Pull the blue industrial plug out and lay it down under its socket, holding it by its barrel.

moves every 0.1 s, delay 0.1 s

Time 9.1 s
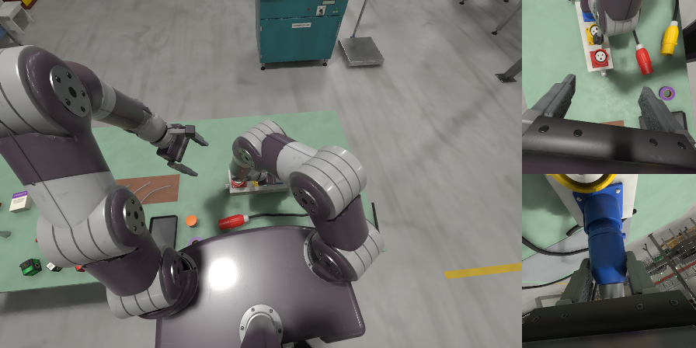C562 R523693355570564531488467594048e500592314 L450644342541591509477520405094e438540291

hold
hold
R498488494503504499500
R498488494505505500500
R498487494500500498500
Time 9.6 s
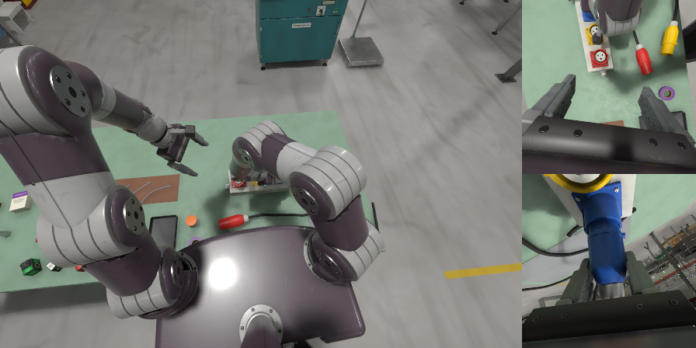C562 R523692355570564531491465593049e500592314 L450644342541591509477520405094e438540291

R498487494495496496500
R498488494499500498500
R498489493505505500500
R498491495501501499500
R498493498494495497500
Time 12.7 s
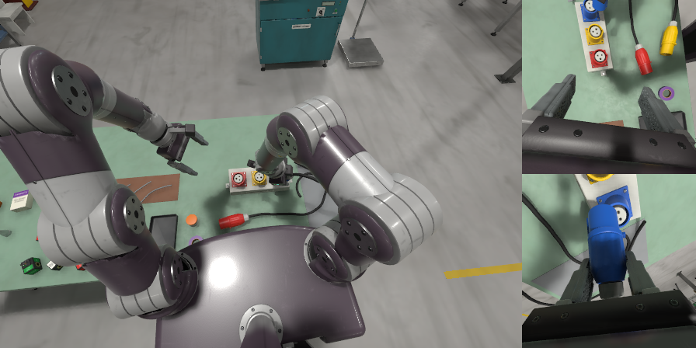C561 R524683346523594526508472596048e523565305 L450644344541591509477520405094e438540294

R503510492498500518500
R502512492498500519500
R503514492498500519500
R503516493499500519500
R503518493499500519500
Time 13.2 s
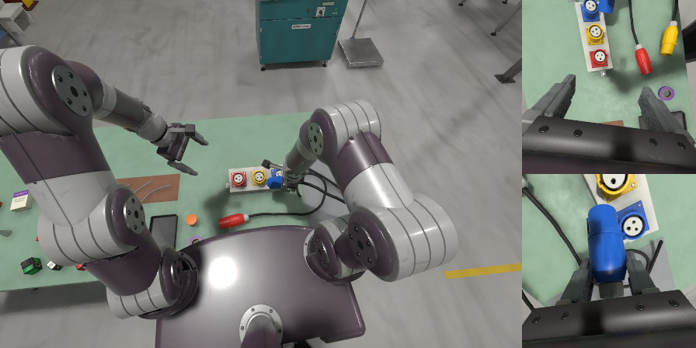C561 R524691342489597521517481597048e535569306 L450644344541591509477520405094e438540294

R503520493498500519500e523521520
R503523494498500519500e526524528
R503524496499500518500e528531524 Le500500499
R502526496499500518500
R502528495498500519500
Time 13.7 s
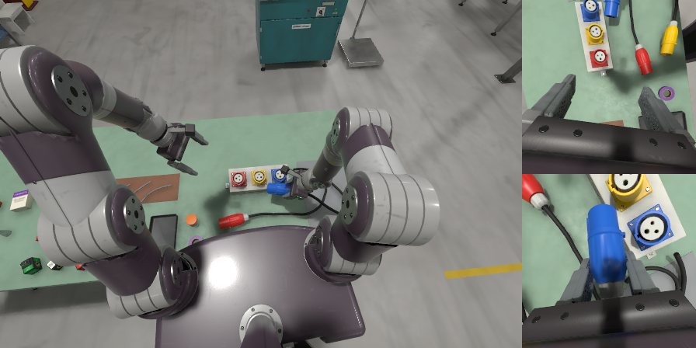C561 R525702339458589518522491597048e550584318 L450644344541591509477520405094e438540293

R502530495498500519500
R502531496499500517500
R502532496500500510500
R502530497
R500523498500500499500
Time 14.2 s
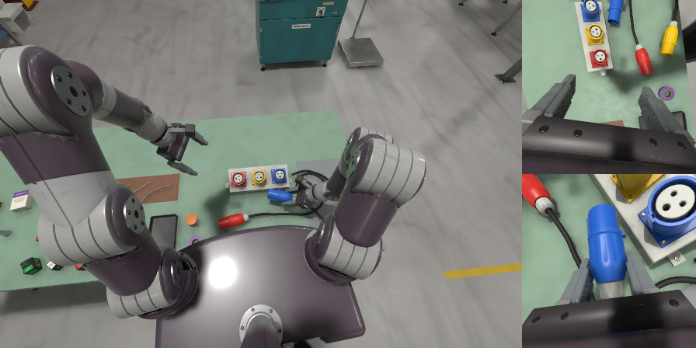C561 R525720337435574516524500597048e561608324 L450644343541591509477520405094e437540293

R500513498
R500506498
R501501499500500500500
hold
hold
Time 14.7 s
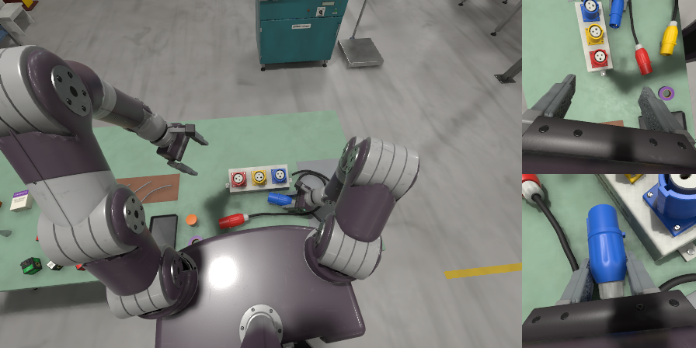C561 R525724337435574516524500597048e562612324 L450644344541591509477520405094e438540294

R500500500500500499522
hold
hold
R500500499
R500498499
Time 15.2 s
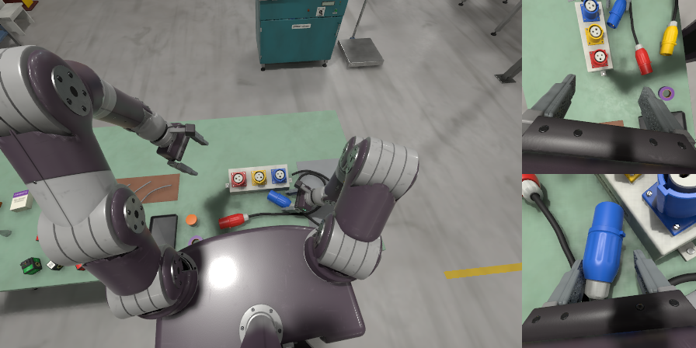C561 R525724337435575516524500597070e562612324 L450644344541591509477520405094e438540294

R501490499
R502480498500500500510
R504470497
R508464496500500500514
R512460495
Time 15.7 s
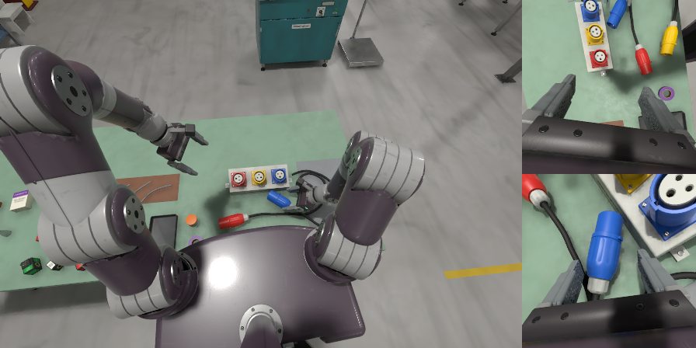C561 R527715337436575517525500597093e563600322 L450644343541591509477520405094e438540293

R514459495500499501500
R514463495
R513471495
R507483496
hold
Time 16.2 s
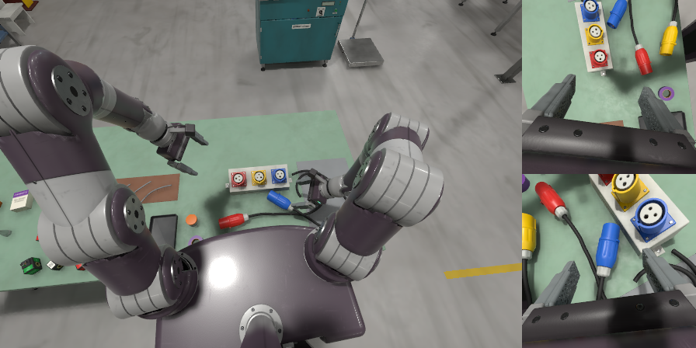C561 R535696335436575517525499597094e568584317 L450644344541591509477520405094e438540294

hold
hold
hold
hold
R500498498
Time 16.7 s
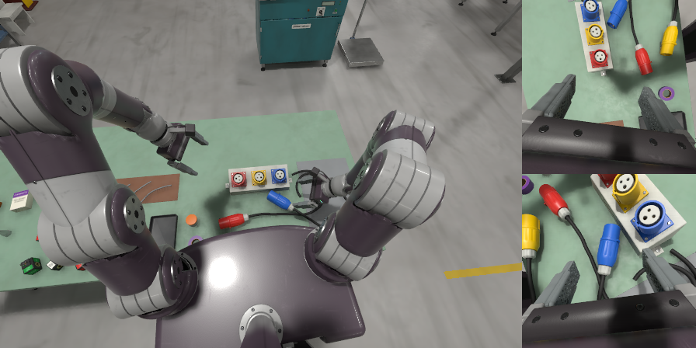C561 R534696335435574516524500597094e568584317 L450644344541591509477520405094e438540294

hold
hold
hold
hold
hold
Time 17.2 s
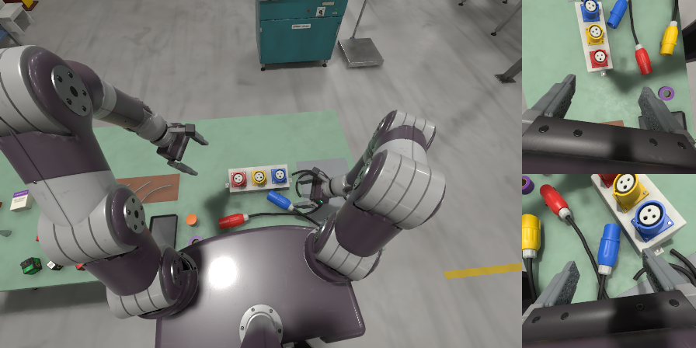C561 R535696335435574516524500597094e568584317 L450644344541591509477520405094e438540294

hold
hold
hold
hold
hold
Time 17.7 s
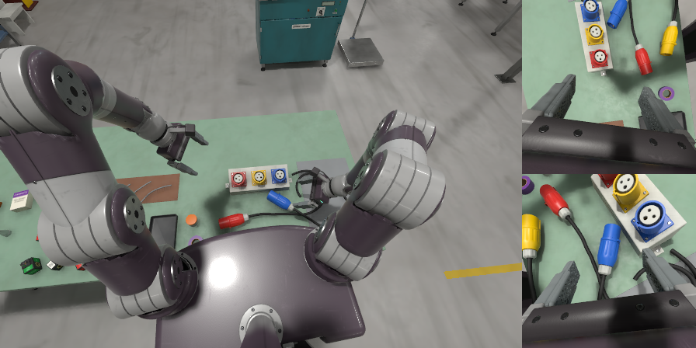C561 R535696335435574516524500597094e568584317 L450644344541591509477520405094e438540294

done
